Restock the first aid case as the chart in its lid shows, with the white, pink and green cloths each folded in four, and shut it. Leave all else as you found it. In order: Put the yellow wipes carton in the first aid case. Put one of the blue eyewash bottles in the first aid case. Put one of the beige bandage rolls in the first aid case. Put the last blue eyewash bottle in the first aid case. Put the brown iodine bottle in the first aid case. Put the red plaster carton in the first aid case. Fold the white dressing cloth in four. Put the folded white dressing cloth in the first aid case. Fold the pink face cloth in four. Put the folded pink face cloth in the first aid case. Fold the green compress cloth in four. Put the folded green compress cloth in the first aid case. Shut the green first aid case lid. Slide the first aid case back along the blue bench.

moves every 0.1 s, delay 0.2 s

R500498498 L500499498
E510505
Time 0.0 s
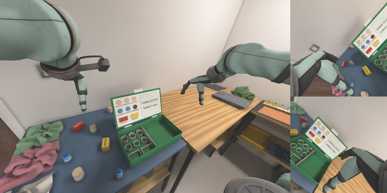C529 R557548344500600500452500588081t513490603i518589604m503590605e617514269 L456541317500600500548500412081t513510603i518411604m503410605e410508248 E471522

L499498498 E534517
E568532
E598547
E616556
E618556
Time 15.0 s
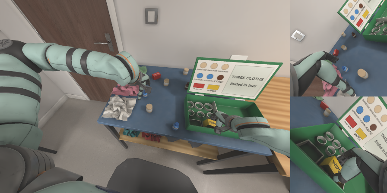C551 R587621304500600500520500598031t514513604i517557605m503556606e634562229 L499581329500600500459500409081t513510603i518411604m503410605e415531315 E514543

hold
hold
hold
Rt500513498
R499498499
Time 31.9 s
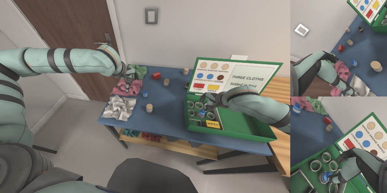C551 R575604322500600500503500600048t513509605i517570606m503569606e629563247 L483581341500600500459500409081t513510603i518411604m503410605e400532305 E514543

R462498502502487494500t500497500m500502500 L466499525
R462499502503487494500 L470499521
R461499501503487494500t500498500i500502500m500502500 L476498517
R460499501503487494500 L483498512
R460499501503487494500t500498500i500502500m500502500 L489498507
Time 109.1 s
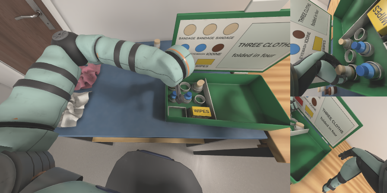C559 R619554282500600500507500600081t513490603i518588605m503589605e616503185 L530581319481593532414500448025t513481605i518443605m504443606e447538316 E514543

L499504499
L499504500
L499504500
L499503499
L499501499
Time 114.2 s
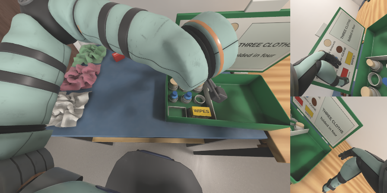C559 R619554282500600500507500600081t513490603i518588605m503589605e616503185 L537553312506590542438537431040t513487605i518434605m503434606e453518312 E514543

L502496499503494492500
L501497499503495494500
L501498498502497495500
L500498498501498497500
hold
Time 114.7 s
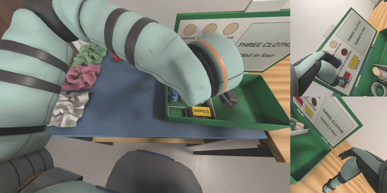C559 R619554282500600500507500600081t513490603i518588605m503589605e616503185 L539551312514586549451549427040t513487605i518434605m503434606e457517311 E514543

L499499499500500499500
hold
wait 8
L499498500
L499498502
L499499504
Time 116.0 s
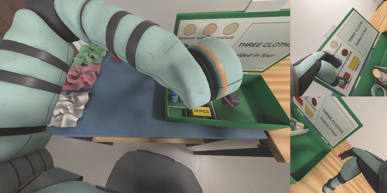C559 R619554282500600500507500600081t513490603i518588605m503589605e616503185 L540551312515586549453550427040t513487605i518434605m503434606e457517311 E514543

L499499505
L499499505
L499499505
L499499505
L499498504
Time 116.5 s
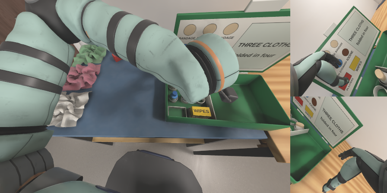C559 R619554282500600500507500600081t513490603i518588605m503589605e616503185 L540551314515586549453550427040t513487605i518434605m503434606e456518311 E514543

L499498504500499500500
L499499505
L500499505
L499499505
L499499504
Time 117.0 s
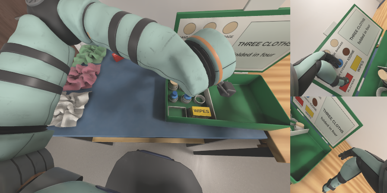C559 R619554282500600500507500600081t513490603i518588605m503589605e616503185 L540551318515586549454550427040t513487605i518434605m504434606e455519312 E514543

L499499504
L500499504
L500499505
L499499505
L499499504
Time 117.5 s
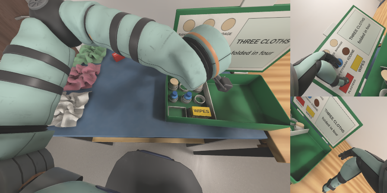C559 R619554282500600500507500600081t513490603i518588605m503589605e616503185 L540552321515586549454550427040t513487605i518434605m504434606e455521312 E514543

L499498504
L499498505
L499499505
L499499504
L499499504
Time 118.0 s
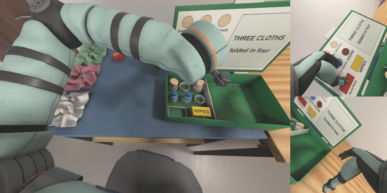C559 R619554282500600500507500600081t513490603i518588605m503589605e616503185 L541552324515586549454550427040t513487605i518434605m504434606e454522313 E514543

L500499505
L500499505
L499499505
L499499505
L499498504
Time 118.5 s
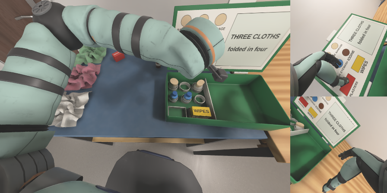C559 R619554282500600500507500600081t513490603i518588605m503589605e616503185 L541552327515586549454550427040t513487605i518434605m504434606e453523313 E514543

L499498504
L499499504
hold
hold
hold
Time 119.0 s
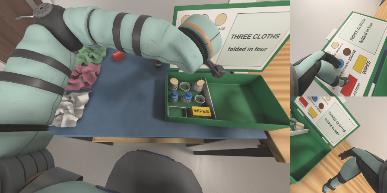C559 R619554282500600500507500600081t513490603i518588605m503589605e616503185 L541552330515586549454550427040t513487605i518434605m504434606e452524314 E514543

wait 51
L496499493498501501500t500501500i500499500m500499500
L492499486496502502500t500502500i500498500m500498500
L487499483493503502500
L483500482491504502500t500502500i500498500m500498500
L477502489491505503500t500502500i500498500m500498500
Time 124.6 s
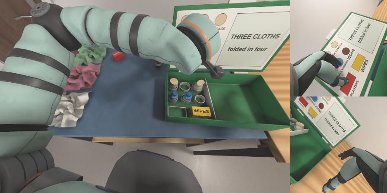C559 R619554282500600500507500600081t513490603i518588605m503589605e616503185 L540553327514588546452547426041t513488605i518434605m503434606e451523313 E514543

L472503497491506503500t500502500i500498500
L466503503491507503500t500503500i500497500m500497500
L460503507491508503500
L458504508491508503500t500503500i500497500m500497500
L459504509491508504500
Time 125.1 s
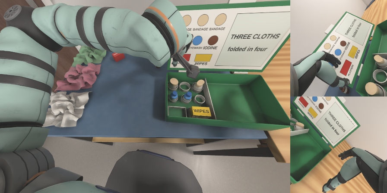C559 R619554282500600500507500600081t513490603i518588605m503589605e616503185 L527555323513595530442532425047t513490605i518431605m503431606e435524313 E514543

L465505510492508504500t500503500i500497500m500497500
L472505511492508504500
L481505514493508504500
L489506519495509504500
L494506526496510505500
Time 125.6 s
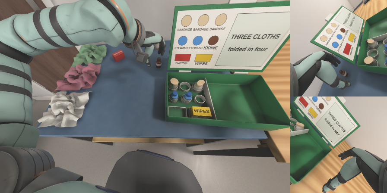C559 R619554282500600500507500600081t513490603i518588605m503589605e617503185 L507558328510599512429516431055t513494605i518427605m503427606e412529307 E514543

L496506531496511506500
L498507532497510505500
L501509531498509504500
L509512528499505503500
L516515525
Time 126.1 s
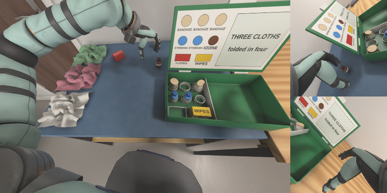C559 R619554282500600500507500600081t513490603i518588605m503589605e616503185 L504562342503600502416503445056t513495605i518426605m503426606e413533308 E514543

L521517520
L522521516
L517526511501500500500
L511530506
L506527501
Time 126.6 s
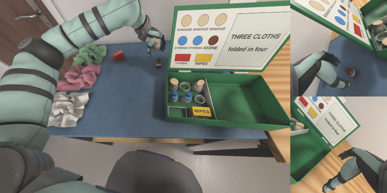C559 R619554282500600500507500600081t513490603i518588605m503589605e616503185 L512572356500600500414500449056t513495605i518426605m503426606e426540313 E514543

L501523499
L499516499
L499511499
L499505499
hold
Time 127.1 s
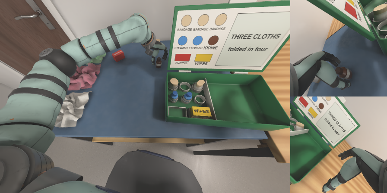C560 R619554282500600500507500600081t513490603i518588605m503589605e616502185 L516586357500600500414500449056t513495605i518426605m503426606e430548314 E514543

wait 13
Lt500499500i500501500m500502500
Lt500493500i500507500m500507500
Lt500488500i500512500m500512500
Lt500489500i500512500m500512500
Lt500489500i500512500m500513500
Lt500490500i500511500m500506500
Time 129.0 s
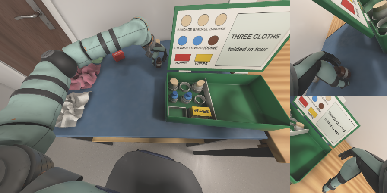C559 R619554282500600500507500600081t513490603i518588605m503589605e616502185 L516588357500600500414500449045t513489605i518432605m503432606e429549314 E514543

Lt500494500i500506500m500506500
Lt500500499i500501499m500502499
Lt501495498i499503498m500503498
Lt501490497i499506498m500504498
Lm500503499
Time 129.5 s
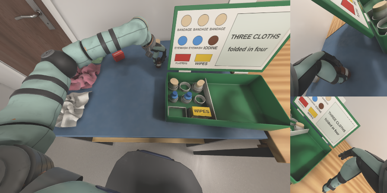C559 R619554282500600500507500600081t513490603i518588605m503589605e616503185 L516588357500600500414500449026t513481605i518443606m503443606e429549314 E514543

hold
Lm500504499
hold
hold
hold
hold
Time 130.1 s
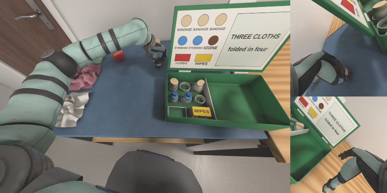C559 R619554282500600500507500600081t513490603i518588605m503589605e616502185 L516588357500600500414500449024t513480604i518443605m503443605e429549314 E514543

hold
hold
hold
hold
hold
hold
Lt499492498
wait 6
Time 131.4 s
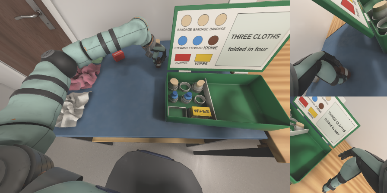C559 R619554282500600500507500600081t513490603i518588605m503589605e616502185 L516588357500600500414500449024t512480604i518444605m503444605e429549314 E514543

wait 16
Lt501491499
L499496499
L498490499
L496482498
L494475497
L491469495500499500500
L482468491500496500500
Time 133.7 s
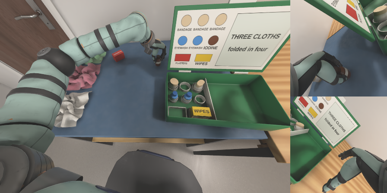C560 R619554282500600500507500600081t513490603i518588605m503589605e616502185 L515583357500600500414500449024t512480605i518444605m503444605e429547314 E514543

L476469486500494500500
L473472481500494499500
L475477476499493500500
L483485472499491500500
L493491468499490500500
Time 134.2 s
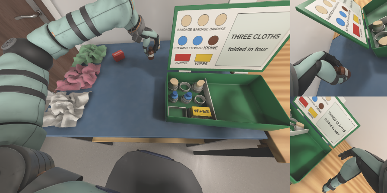C559 R619554282500600500507500600081t513490603i518588605m503589605e616503185 L504567350500600501419501442024t512480605i518444605m503444605e419537311 E514543

L501494463500488500500
L505496458500487500500
L507497458499487500500
L509497460499487500500
L512498466499488500500
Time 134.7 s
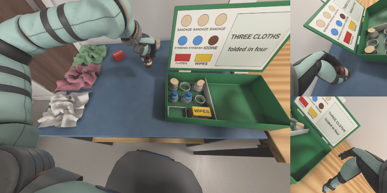C559 R619554282500600500507500600081t513490603i518588605m503589605e616503185 L503564331500600501433501425024t512480605i518444605m503444605e412529307 E514543

L516499471499490500500
L523499475499491500500
L530498477500492500500
L535499478500493500500
L537499479500493500500
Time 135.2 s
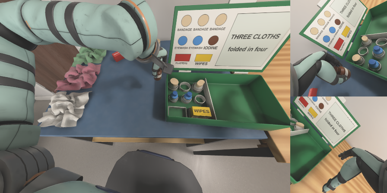C559 R619554282500600500507500600081t513490603i518588605m503589605e617503185 L513564314500600500450500413024t512480605i518444605m503444605e425520310 E514543

L537499482500492500500
L537500485500493499500
L538501487500495499500
L538502488500497499500
L537505490500497499500
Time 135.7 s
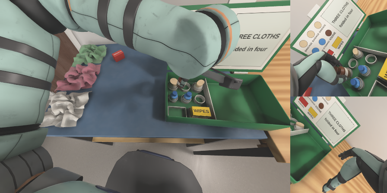C559 R619554282500600500507500600081t513490603i518588605m503589605e616503185 L533564305500600500462500407024t512480605i518444605m503444605e452511310 E514543

L535508492
L529515494500499499500e532518495
L522520497500499499500
L511523499
L503523499
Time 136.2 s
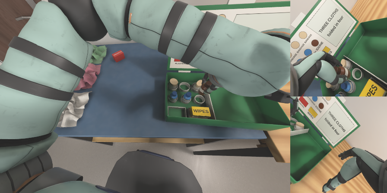C559 R619554282500600500507500600081t513490603i518588605m503589605e616503186 L552571301499600500467500406024t512480605i518444605m503444605e474514305 E514543

L499517500
L499511499
L499505499
hold
hold
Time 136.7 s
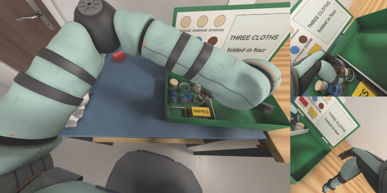C559 R619554282500600500507500600081t513490603i518588605m503589605e616503185 L555581300500600500467500406024t512480605i518444605m503444605e479521305 E514543

hold
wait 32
L499500499
L499503499
L499504499
L499504499
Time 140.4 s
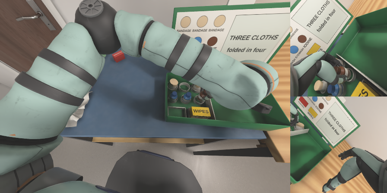C559 R619554282500600500507500600081t513490603i518588605m503589605e616503186 L555582301500600500467500406024t512480605i518444605m503444605e479522306 E514543

L499504500
L499504500
L499504499
L499504499
L499504499
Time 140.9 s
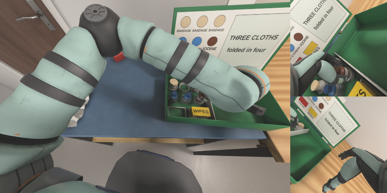C559 R619554282500600500507500600081t513490603i518588605m503589605e616503186 L555585301500600500467500406024t512480605i518444605m503444605e479524306 E514543

L498503499
L498501500
L499499500
hold
hold
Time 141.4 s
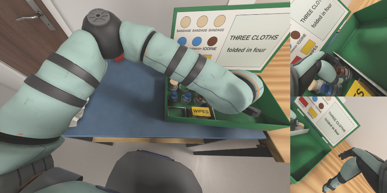C559 R619554282500600500507500600081t513490603i518588605m503589605e616503186 L555587301500600500467500406024t512480605i518444605m503444605e479526306 E514543

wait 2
Lt501490498i500505499m501503500
hold
L499499499t500495499i500502500m500502500
Lt500501500i500501500m499500499
Li500499500
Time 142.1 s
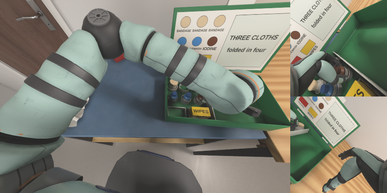C559 R619554282500600500507500600081t513490603i518588605m503589605e616503186 L555587301500600500467500406024t512480605i518443605m504443606e479526306 E514543

Lt500502500m500499499
Lt500502500i500498500m500498500
Lt500503500i500497500m500497500
Lt500507500i500492500m500491500
Lt501505500
Lm501494500
hold
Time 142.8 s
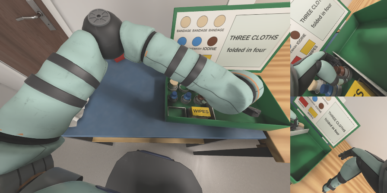C559 R619554282500600500507500600081t513490603i518588605m503589605e616503186 L555588301500600500467500406033t512485605i518439605m503439605e479526306 E514543

Li500499500
hold
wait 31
L499489499
L499479499
L498473499
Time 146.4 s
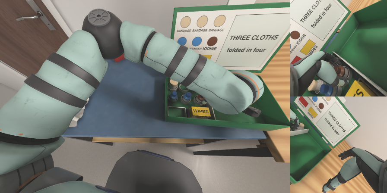C559 R619554282500600500507500600081t513490603i518588605m503589605e616503186 L555588301500600500467500406042t513488605i518434605m504433605e479526306 E514543

L497470500
L488470502500502500500
L478472504500504500500
L467476508500504500500
L459480511500504500500i500499500e456496512
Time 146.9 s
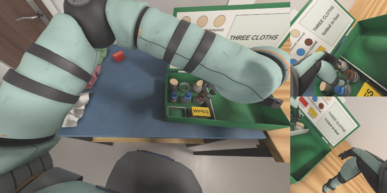C559 R619554282500600500507500600081t513490603i518588605m503589605e616503186 L553574301500600500465501406042t513488605i518434605m504433605e475517306 E514543

L457486512500504501500e455501511
L459491513501504501500t500501500i500498500m500499500e456503508
L460493515502504501500e456507506
L459494517503504502500t500502500i500498500m500498500e455507503
L457496519504504502500
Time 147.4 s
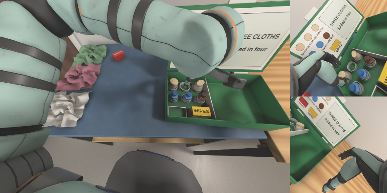C559 R619554282500600500507500600081t513490603i518588605m503589605e616503185 L533565307500600501458501409043t513488605i518433605m504433605e452514310 E514543

L458496521504504502500t500503500i500498500m500498500
L460497523504505502500t500502500m500498500
L464497524504505502500t500503500i500498500m500498500
L469498526504504501500t500502500m500498500
L476498527504504501500t500502500i500498500m500498500
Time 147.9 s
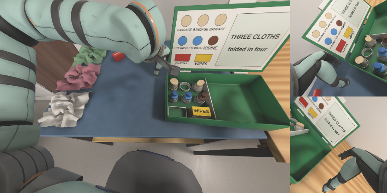C559 R619554282500600500507500600081t513490603i518588605m503589605e616503185 L511563319498600508450507414048t513491605i518430605m504431605e426518310 E514543

L484498527504504501500m500498500
L490499529505503501500t500502500i500497500m500497500
L494499533506502501500t500502500m500498500
L496500537506502501500t500503500i500497500m500498500
L498500539506503501500
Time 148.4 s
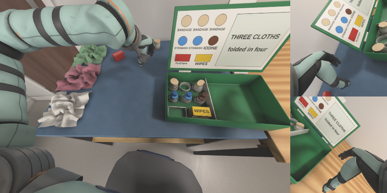C559 R619554282500600500507500600081t513490603i518588605m503589605e617503185 L499562335497599516443512419053t513493605i518428605m503428605e412525306 E514543

L499500541507503501500t500503500i500498500m500498500
L499500542507502500500m500498500
L500501542507502500500t500502500i500498500m500498500
L502501540506502501500
L505502538505502501500m500499500
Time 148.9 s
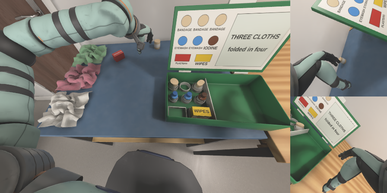C559 R619554282500600500507500600081t513490603i518588605m503589605e617503185 L498563358497596527439519423059t513497605i518425606m503425605e414531308 E514543

L511503536503502502500
L517505535502502502500
L522507535502502502500
L524509533502502502500
L524511530502502502500
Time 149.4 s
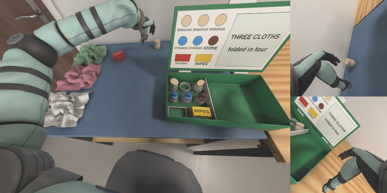C559 R619554282500600500507500600081t513490603i518588605m503589605e617503185 L503565380494594533435522427062t513498605i518423606m503424605e425536313 E514543

L522514528502502502500
L518520525
L513526521
L508527514
L505524506
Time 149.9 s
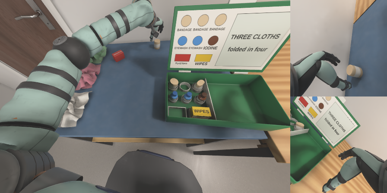C559 R619554282500600500507500600081t513490603i518588605m503589605e616502185 L514574397491593535432520430062t513498605i518423606m503424605e447542316 E514543

L503518501
L500512499
L499506498500500500500
hold
hold
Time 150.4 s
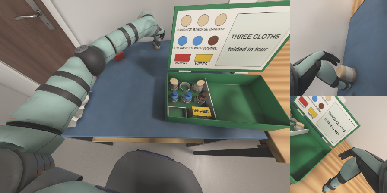C559 R619554282500600500507500600081t513490603i518588605m503589605e616502185 L517586402492593536432521430062t513498605i518423606m503424605e455548315 E514543

hold
hold
hold
hold
L499498498
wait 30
L498498498m500501500
L497498498t500494500i500506500m500507500
Lt500489500i500511500m500512500
Lt500489500i500511500m500512500
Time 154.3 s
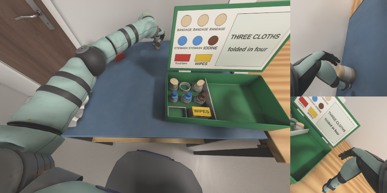C559 R619554282500600500507500600081t513490603i518588605m503589605e616502185 L517587401492593536432521430061t513498605i518423606m503424605e455548315 E514543

Lt500490500i500511500m500507500
Lt500497500i500505500m500505500
Lt500497500i500505500m500504500
Lt500497500m500503500
Li500503500m500501500
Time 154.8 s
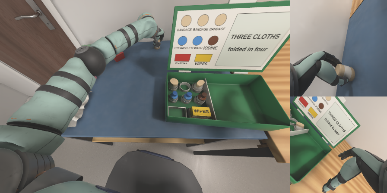C559 R619554282500600500507500600081t513490603i518588605m503589605e616502185 L517587401492593535432521430036t513486605i518437606m503437605e455548315 E514543

Lt500497499i500503499m500501499
Lt500497499i500504499
Lm500502500
hold
hold
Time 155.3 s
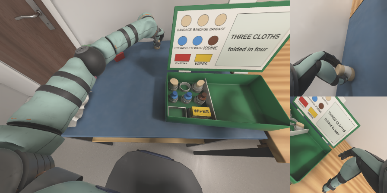C559 R619554282500600500507500600081t513490603i518588605m503589605e616502185 L517587401492593536432521430029t513482604i518442605m504440604e455548315 E514543

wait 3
Lt500501500
Li500500501
hold
hold
Lt500499500
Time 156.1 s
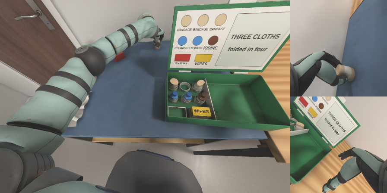C559 R619554282500600500507500600081t513490603i518588605m503589605e616502185 L517587401492593536432521430028t513482604i518443605m504441605e455548315 E514543

hold
hold
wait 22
L498497498
L498491497
L497484496e498491501
